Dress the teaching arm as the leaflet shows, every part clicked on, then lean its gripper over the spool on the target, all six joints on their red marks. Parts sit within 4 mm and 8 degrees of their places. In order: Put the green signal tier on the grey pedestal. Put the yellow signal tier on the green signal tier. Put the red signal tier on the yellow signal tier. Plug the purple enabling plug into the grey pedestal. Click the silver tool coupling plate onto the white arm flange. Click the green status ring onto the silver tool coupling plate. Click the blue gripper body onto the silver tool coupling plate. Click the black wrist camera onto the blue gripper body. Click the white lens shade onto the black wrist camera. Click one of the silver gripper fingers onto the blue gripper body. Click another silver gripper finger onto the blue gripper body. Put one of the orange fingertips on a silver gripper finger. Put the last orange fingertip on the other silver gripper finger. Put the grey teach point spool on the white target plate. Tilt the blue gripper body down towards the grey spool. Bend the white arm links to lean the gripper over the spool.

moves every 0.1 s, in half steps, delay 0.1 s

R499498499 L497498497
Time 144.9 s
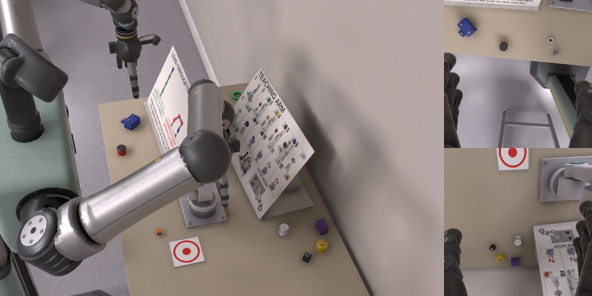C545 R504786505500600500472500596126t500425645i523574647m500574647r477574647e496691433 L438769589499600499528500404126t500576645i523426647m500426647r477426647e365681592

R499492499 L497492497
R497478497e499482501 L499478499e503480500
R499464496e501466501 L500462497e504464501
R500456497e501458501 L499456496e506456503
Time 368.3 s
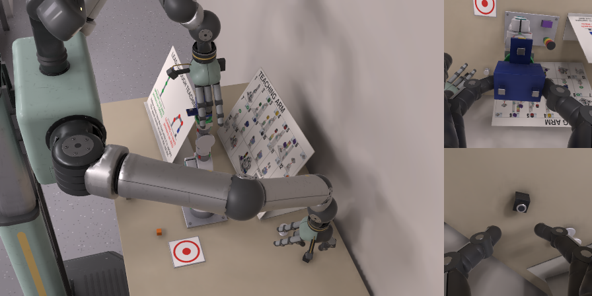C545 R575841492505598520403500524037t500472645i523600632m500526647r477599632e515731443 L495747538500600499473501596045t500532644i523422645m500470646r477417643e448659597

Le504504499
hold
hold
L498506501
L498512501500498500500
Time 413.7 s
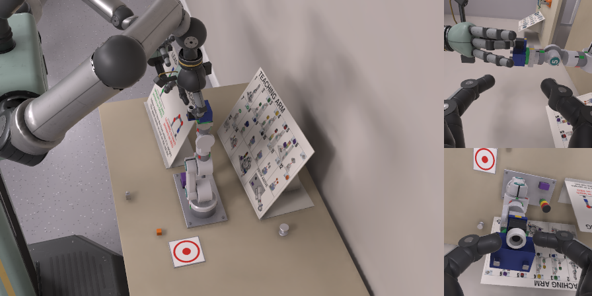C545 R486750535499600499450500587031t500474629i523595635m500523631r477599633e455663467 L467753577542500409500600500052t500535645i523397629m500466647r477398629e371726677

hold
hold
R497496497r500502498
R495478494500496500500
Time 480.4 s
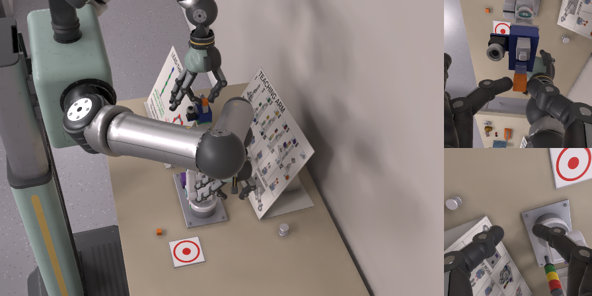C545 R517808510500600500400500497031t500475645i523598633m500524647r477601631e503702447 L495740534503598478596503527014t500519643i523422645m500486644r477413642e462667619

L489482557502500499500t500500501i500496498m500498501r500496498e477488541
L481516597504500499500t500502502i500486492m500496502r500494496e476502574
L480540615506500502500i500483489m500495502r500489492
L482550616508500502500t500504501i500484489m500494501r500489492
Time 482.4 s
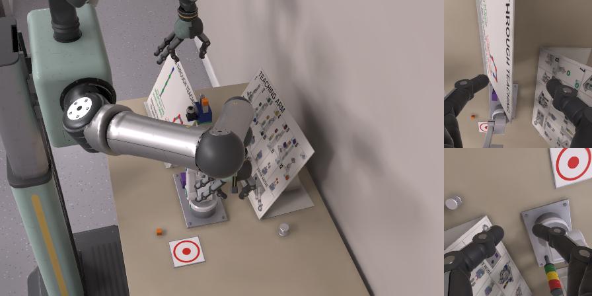C545 R517808511500600500400500497031t500475645i523598633m500524647r477601631e503702447 L479778631500600499596500527065t500542645i523398629m500459647r477398629e424685676

hold
hold
hold
hold
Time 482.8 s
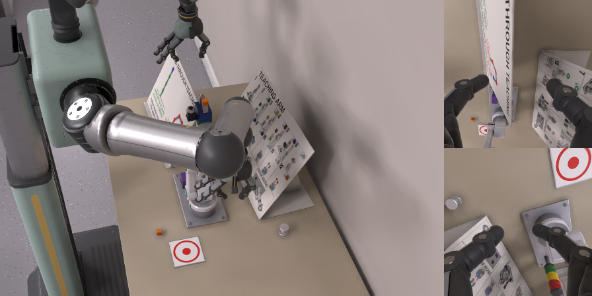C545 R517808510500600500400500497031t500475645i523598633m500524647r477601631e503702447 L479778632499600500596501527065t500542645i523398629m500459647r477398629e425684676

L501500498
hold
hold
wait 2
B494494500
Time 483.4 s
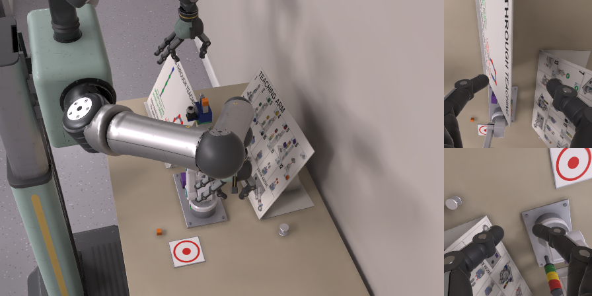C545 R517808510500600500400500497031t500475645i523598633m500524647r477601631e503702447 L480778631499600500596500527065t500542645i523398629m500459647r477398629e425684676

B484483500
B474472500
B467464500
B462460500
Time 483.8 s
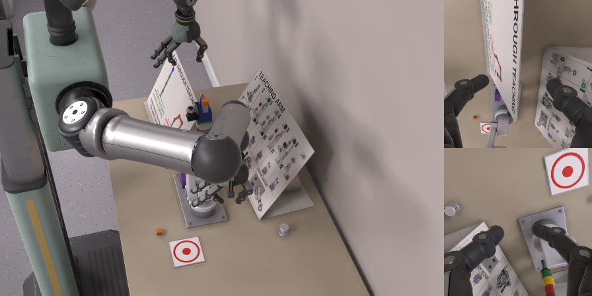C545 R513808504500600499400500497031t500475645i523598633m500524647r477601631e499702438 L476779625499600499596501527065t500542645i523398629m500459647r477398629e421684668

B462460500
B465463500
B471470500
B481480500
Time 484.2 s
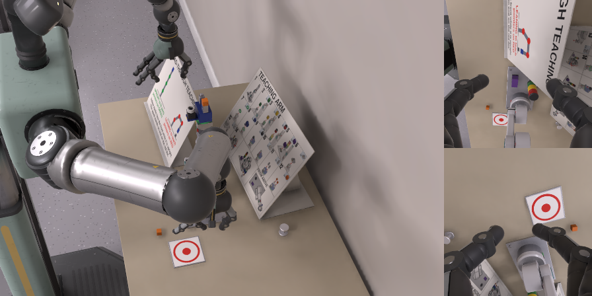C545 R502808481500600500400500497031t500475645i523598633m500524647r477601631e489702418 L465778602500600500596500527065t500542645i523398629m500459647r477398629e411684647

B492491499
hold
hold
hold
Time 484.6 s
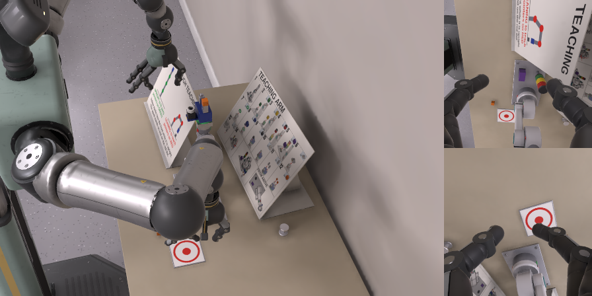C545 R498808474500600500400500497031t500475645i523598633m500524647r477601631e485702411 L462778595500600500596500527065t500542645i523398629m500459647r477398629e408685640

L493494494501500498500
hold
hold
hold
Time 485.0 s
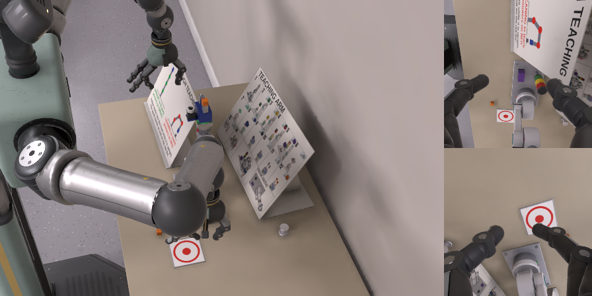C545 R498808475500600500400500497031t500475645i523598633m500524647r477601631e485702411 L462778596500600500596500527065t500542645i523398629m500459647r477398629e407684640

hold
hold
R475514520
R452534540e530528540
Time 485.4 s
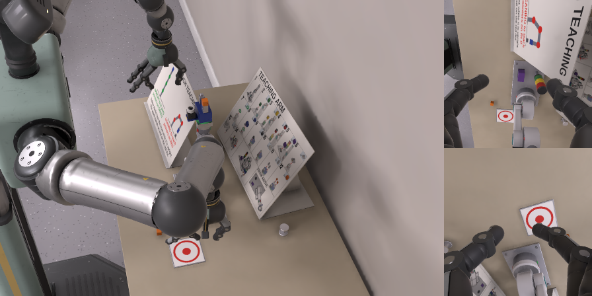C545 R499808475500600500400500497031t500475645i523598633m500524647r477601631e485702411 L462778596500600500596500527065t500542645i523398629m500459647r477398629e407684640

R434548560e541546558
R422554573e546548585
R413558580e546544610
R411556582
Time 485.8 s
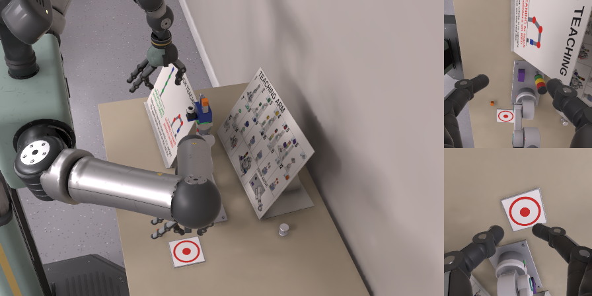C545 R485818487500600500400500497031t500475645i523598633m500524647r477601631e493710424 L462778596500600500596500527065t500542645i523398629m500459647r477398629e407684640

R411554580
R417554575
R432554561
R452552542
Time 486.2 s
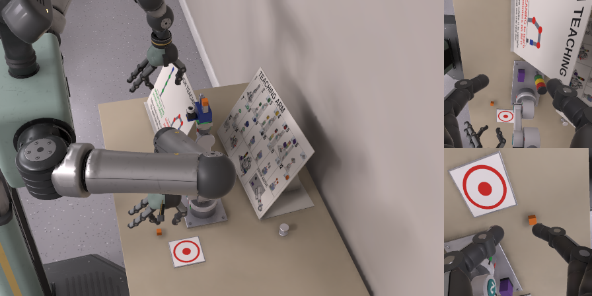C545 R467831505500600500400500497031t500475645i523598633m500524647r477600631e500721452 L462778596500600500596500527065t500542645i523398629m500459647r477398629e408684640

R475544520e494536542
R490534505
R498518499
hold
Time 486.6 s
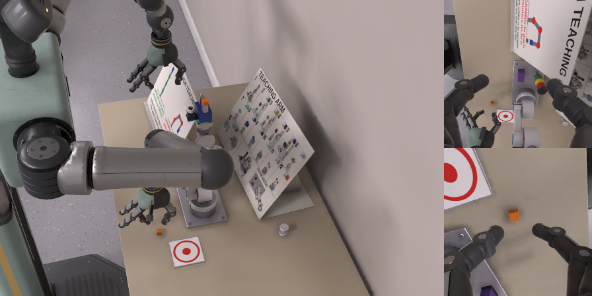C545 R460841511500600500400500497031t500475645i523598633m500524647r477600631e499730463 L462778596500600500596500527065t500542645i523398629m500459647r477398629e408684640

hold
hold
R502514501501494498500
R505532504501488498500
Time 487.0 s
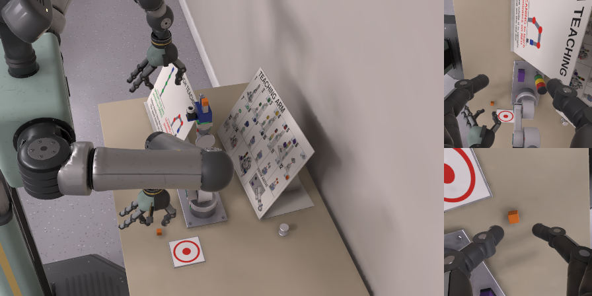C545 R460842511500600500400500497031t500475645i523598633m500524647r477600631e499731462 L462778596500600500596500527065t500542645i523398629m500459647r477398629e408684640

R505538506500486500500
R505536504500488500500
R504530501
R500524500t500502500m500498500r500502498
